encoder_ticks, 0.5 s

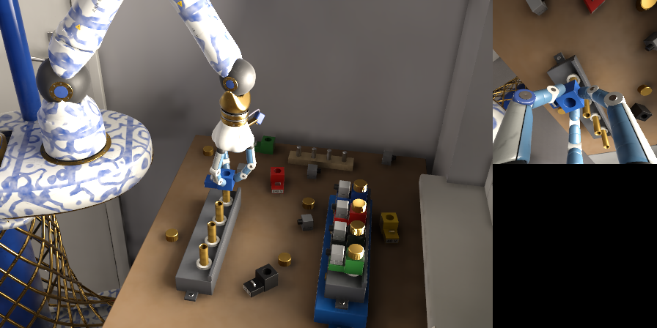R joints -1 26 -21 122 15 39 45, 405 -108 938, -7 3 -100, 24 -97 -4, 27, tips 0 -25 146, 12 7 145, -23 12 146. Torso joints 586. Base. Camera 301 -1218 1758, 10 81 -58, 99 -13 0
2039,2341,1805,3437,2216,2493,2562,27,0,-25,146,12,7,145,-23,12,146,586,0,0,2048

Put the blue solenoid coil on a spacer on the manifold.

2062,2398,1832,3443,2250,2433,2533,12,-1,-8,138,3,1,140,-6,-3,136,586,0,0,2048
